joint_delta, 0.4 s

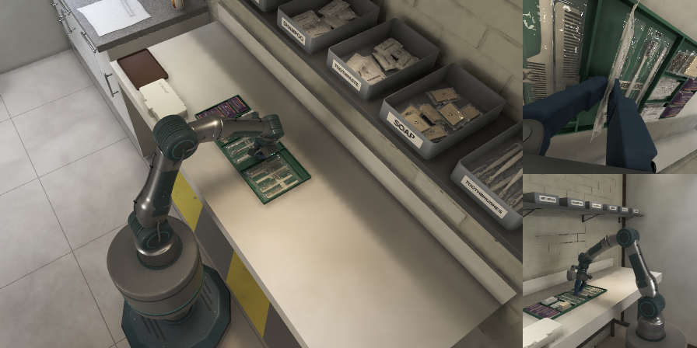R joints 0 17 104 26 60 -14, 534 92 25, 1 38 -92, -1 93 38, 6. Torso joints 18. Base. Camera -61 -843 1422, 32 49 -81, 84 -55 0

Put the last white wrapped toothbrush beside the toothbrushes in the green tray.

R503497494497511500515 B500500500
